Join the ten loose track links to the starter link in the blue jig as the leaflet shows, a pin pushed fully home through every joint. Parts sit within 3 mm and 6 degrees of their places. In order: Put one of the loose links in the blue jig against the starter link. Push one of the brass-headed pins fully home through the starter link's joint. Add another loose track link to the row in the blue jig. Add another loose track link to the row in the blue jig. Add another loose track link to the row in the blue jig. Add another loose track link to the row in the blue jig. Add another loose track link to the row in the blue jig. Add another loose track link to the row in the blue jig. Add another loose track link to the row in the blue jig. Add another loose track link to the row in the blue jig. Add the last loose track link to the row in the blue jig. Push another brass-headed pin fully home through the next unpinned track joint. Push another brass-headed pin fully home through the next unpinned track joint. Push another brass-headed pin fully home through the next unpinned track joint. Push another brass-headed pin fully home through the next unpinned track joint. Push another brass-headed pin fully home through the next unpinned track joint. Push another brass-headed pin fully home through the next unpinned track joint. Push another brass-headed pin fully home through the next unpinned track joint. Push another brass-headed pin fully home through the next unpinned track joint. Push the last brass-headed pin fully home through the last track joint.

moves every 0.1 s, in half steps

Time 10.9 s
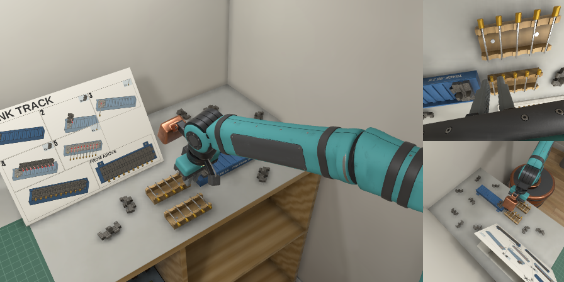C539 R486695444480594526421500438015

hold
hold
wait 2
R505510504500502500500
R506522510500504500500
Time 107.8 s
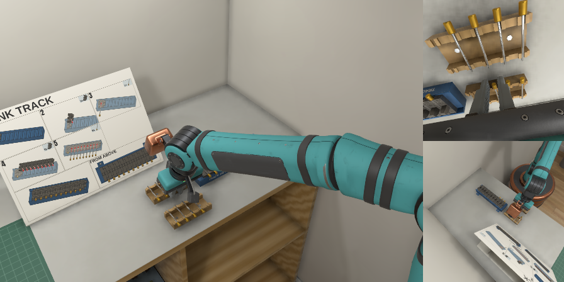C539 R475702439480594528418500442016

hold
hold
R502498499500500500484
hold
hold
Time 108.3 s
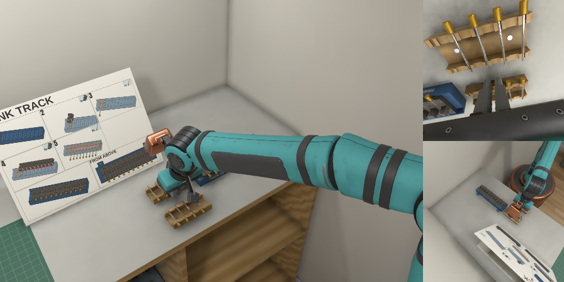C539 R475702439480594528418500442007

hold
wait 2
R510470501501500502500
R521444504500500504500
R558424514500498507500
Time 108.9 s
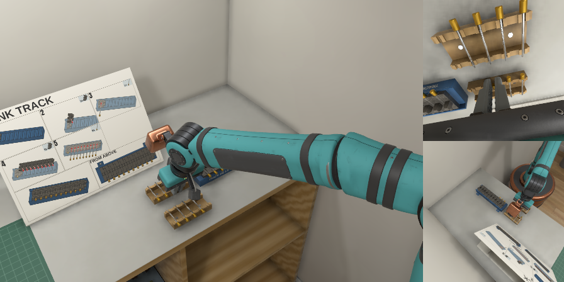C539 R477698440479594528418499442007

R596426523499496510500
R630446529499496510500
R650468523
R657496512
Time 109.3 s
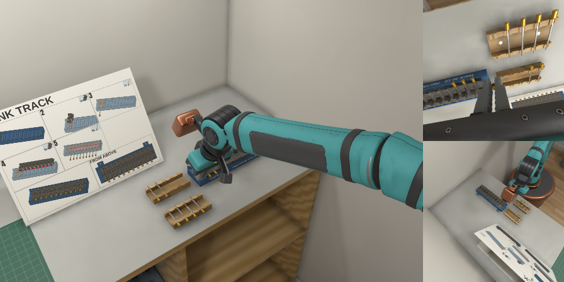C539 R496690444474593527420494441007

R659516504501500497500
R653536505500502493500
R639548509501502490500
R596550523503504489500
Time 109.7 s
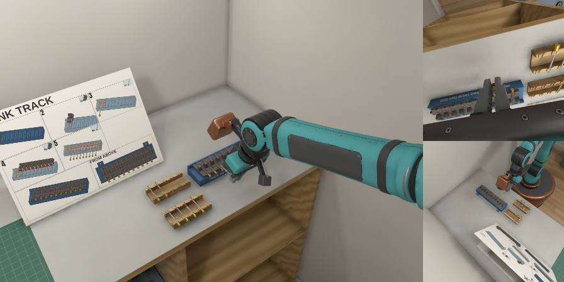C539 R519695445476593527419496441007

R550544533501502490500
R515528528
R501514518
hold
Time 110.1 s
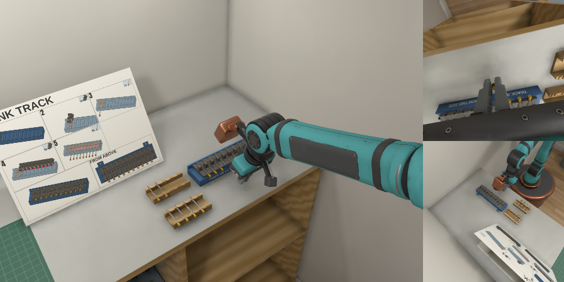C539 R522700450480594527419499442007

R502498499502500499500
hold
hold
hold
R499498503
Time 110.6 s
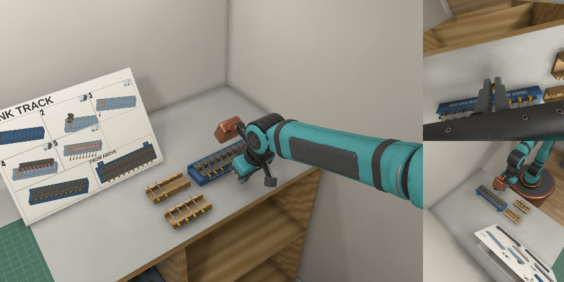C539 R523700450480594528419500442007

R497498507
R495498510
R491498512
R486498520
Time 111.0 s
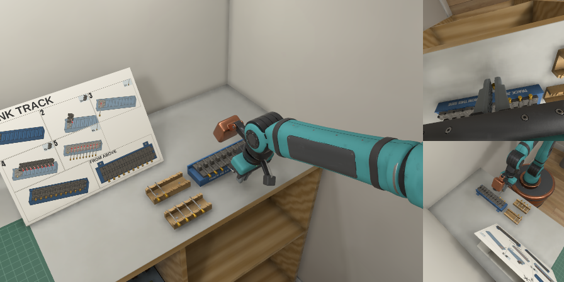C539 R522700451480594528419500442007

R481498526
R475498536
R471496541
R471496541
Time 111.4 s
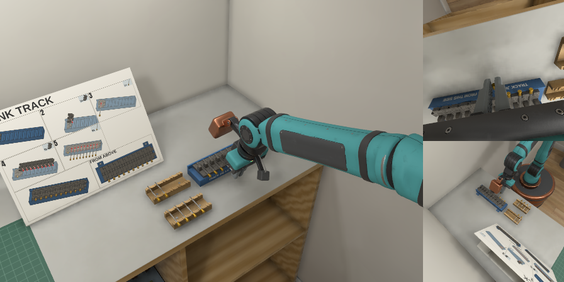C539 R518700456480594528419500442007

R474498537
R479496531501502502500
R484498524
R491496515
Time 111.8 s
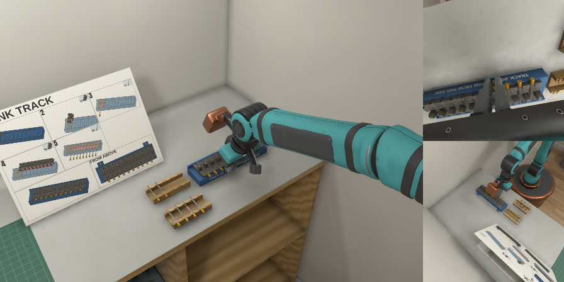C539 R514700462480594528418500442007

hold
hold
hold
R499498503500500500510
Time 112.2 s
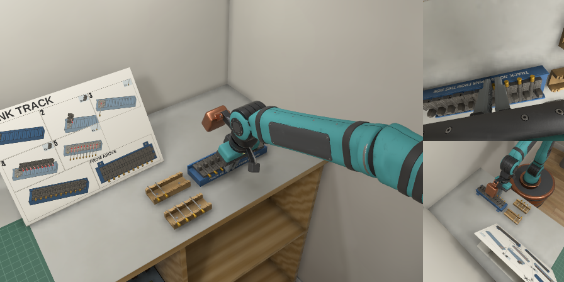C539 R514700462480594527418500442007

R499498503500500500506
hold
hold
R502494496
R508476486
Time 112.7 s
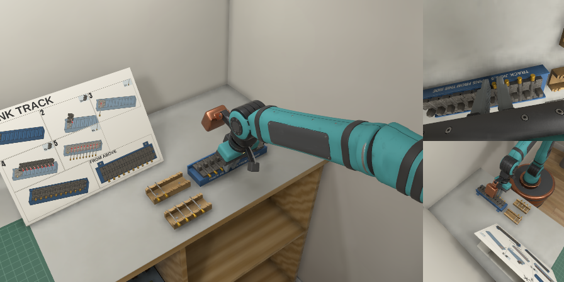C539 R513700463481594527418500442013

R511454468
R502440433501500502503
R486438403
R466452378
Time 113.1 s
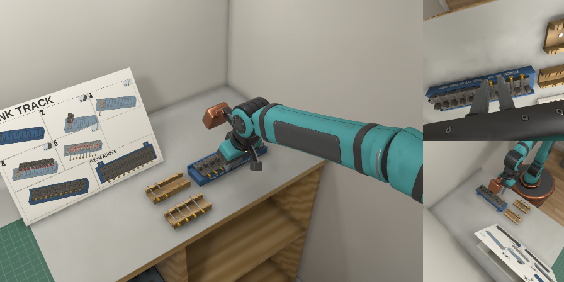C539 R514693455480594528418500442016

R451466366
R442480362500498500500
R437492363
R434508369
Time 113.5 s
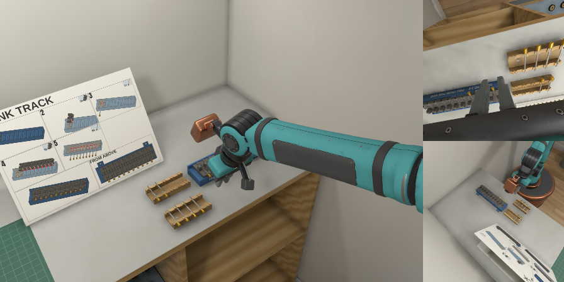C539 R506688434480594528418500442016

R436522384
R447536417
R465544454
R481536481
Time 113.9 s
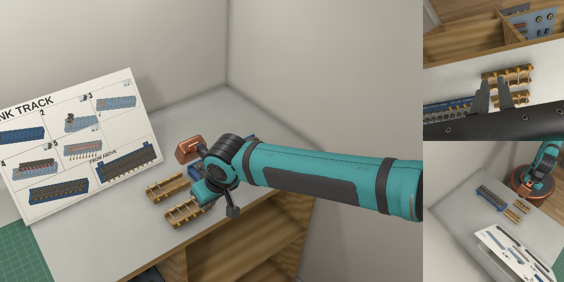C539 R497693419480594528419500442016

hold
R498506497
hold
hold
hold
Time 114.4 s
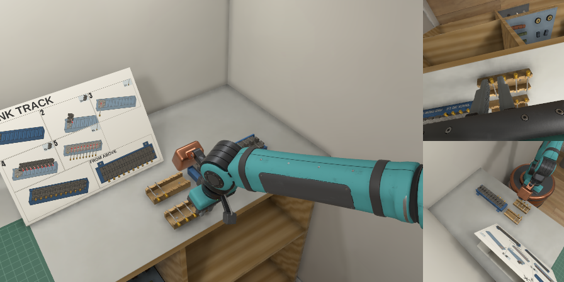C539 R496696418480594528419500442016

R502510508
R504522514
R503530517
R501528513
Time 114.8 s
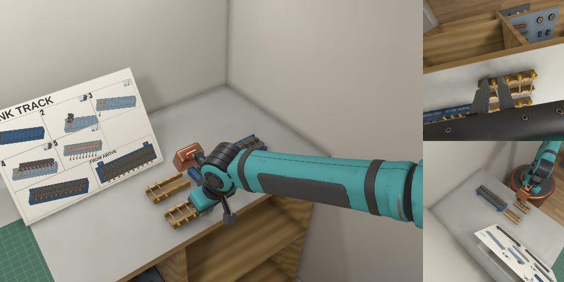C539 R496699420480594527419500442016

R498520508
R499514505
hold
hold
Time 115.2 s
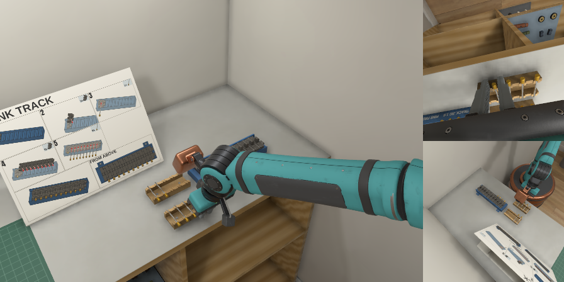C539 R495702421480594527419500442016

R502500499
R502498499500500500484
hold
hold
hold
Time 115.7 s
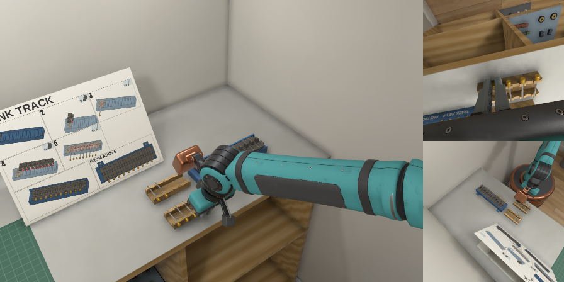C539 R495702421480594527419500442007

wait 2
R509468504
R522442513
R561432538
R597450563
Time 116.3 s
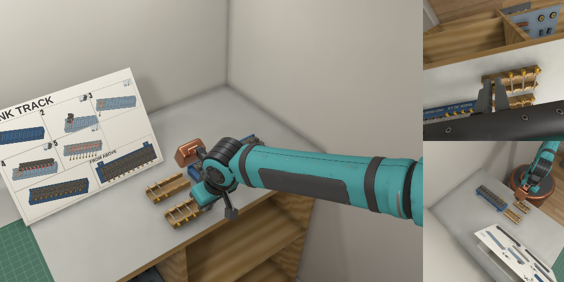C539 R498696423480594527419500442007

R626478585
R638500596
R635518605502502499500
R619528608
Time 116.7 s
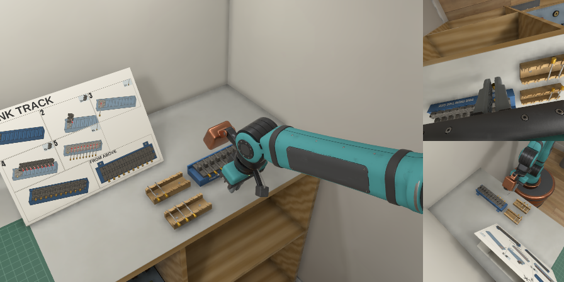C539 R517694438479594527419499442007

R581532598
R540534581
R511524552
hold
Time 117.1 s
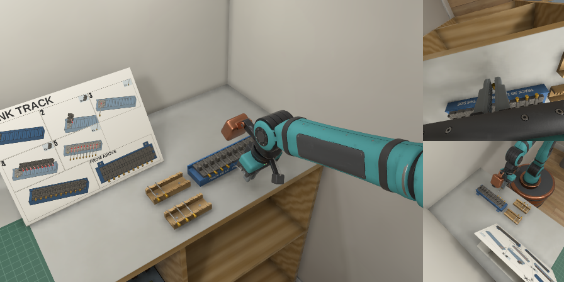C539 R527699452480594527418499442007

hold
hold
R502498499
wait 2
R499498503
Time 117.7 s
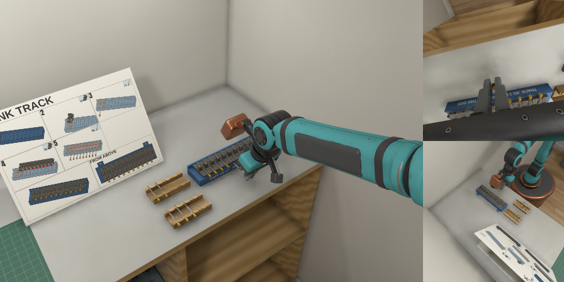C539 R527700453480594528418500442007

R498500504
R494500509
R491498512
R486498520
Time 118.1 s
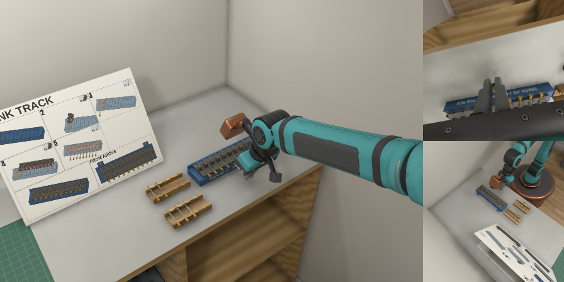C539 R526700454480594528418500442007

R482496528
R475498536
R471496541
R471496541
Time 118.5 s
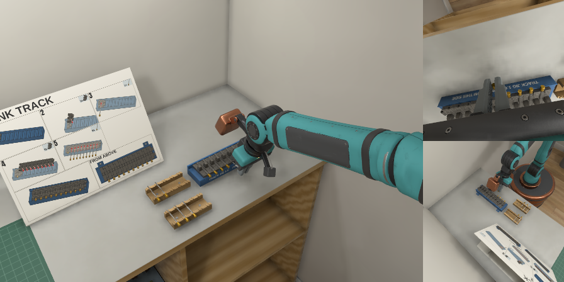C539 R522700459480594528418500442007

R475498539
R479496531
R484498524
R491496515
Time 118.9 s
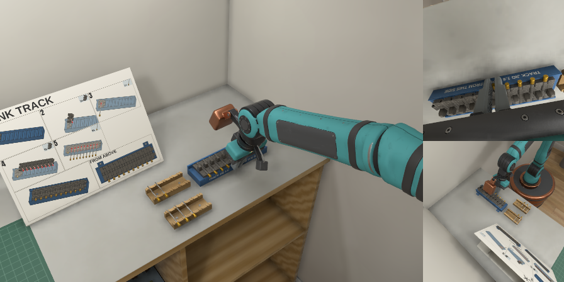C539 R519700465480594528418500442007

hold
hold
hold
R499498503501500502510
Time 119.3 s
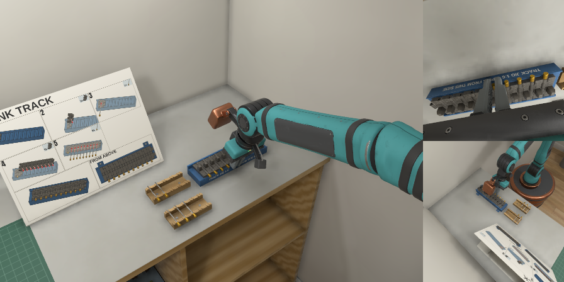C539 R518700465480594527418500442007

R499498503501500502506
hold
hold
R501494497
R506476487502500499500
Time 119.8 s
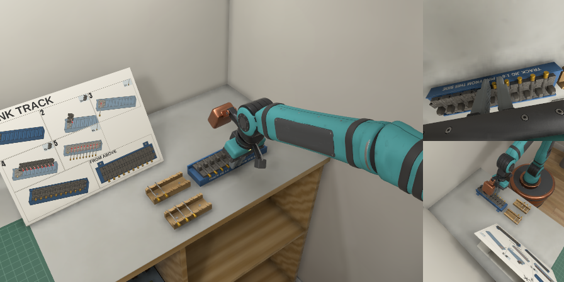C539 R518700466480594527418499442013

R508452471
R498436438500500500503
R480432409
R458444385500500500500
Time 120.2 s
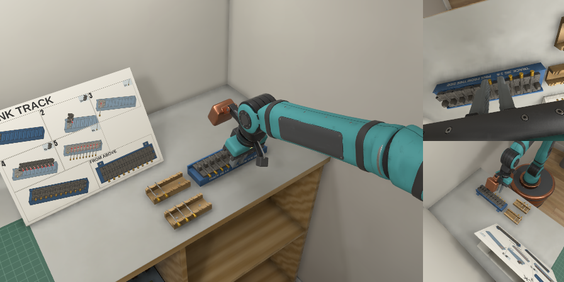C539 R518692459480594528418500442016

R442460374
R432474368
R424486368
R420492368
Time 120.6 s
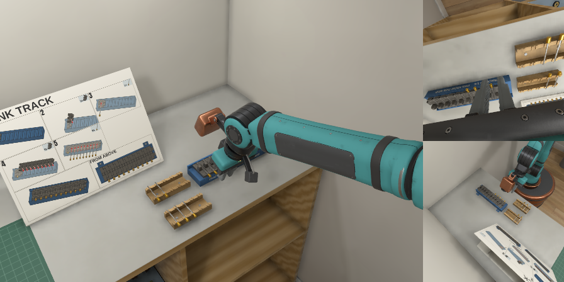C539 R508687439481594528418501442016

R419502371
R420518380
R427534395
R442546428
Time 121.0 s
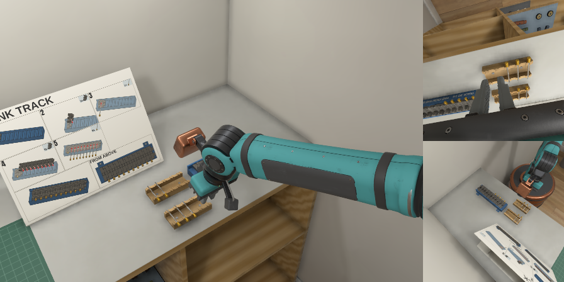C539 R495689420481594528418501442016

R461550458
R481538484
hold
hold
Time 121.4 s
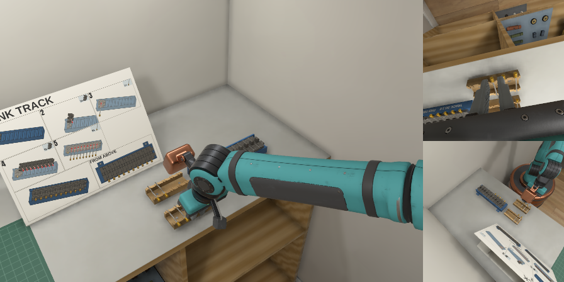C539 R490696415481594528418500442016

hold
hold
R503512505
R504524514
R502532515
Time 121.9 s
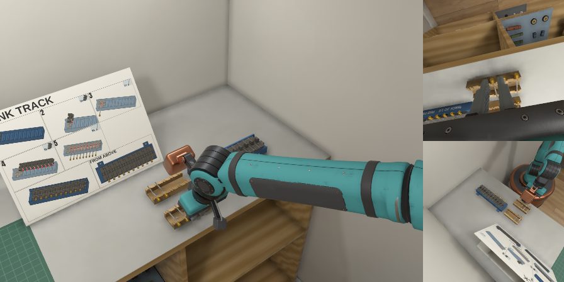C539 R490697415480594528418500442016

R501530513
R500520507
R499512503
hold
